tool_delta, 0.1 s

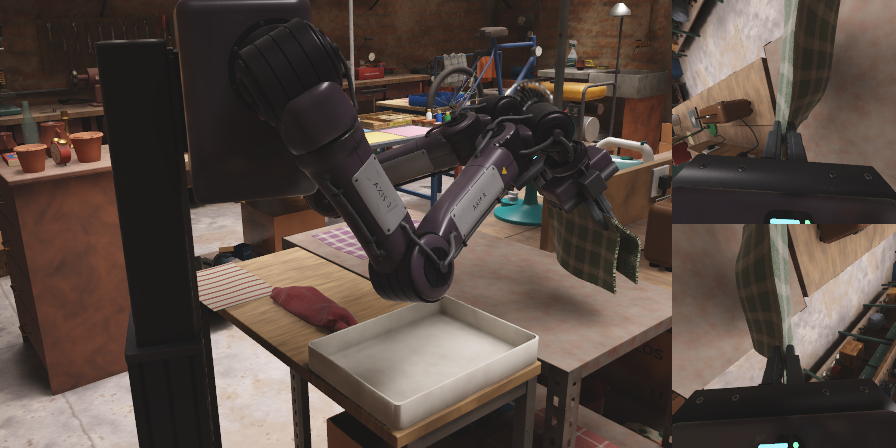R 446 337 1026, 58 80 15, 77 -60 20, 5. L 408 335 1175, 59 80 15, -77 61 -20, 6. Base. Camera 526, -1 30 95, 100 3 0

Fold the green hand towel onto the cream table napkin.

R500500500500500500498 L500500500500500500501 B500500500
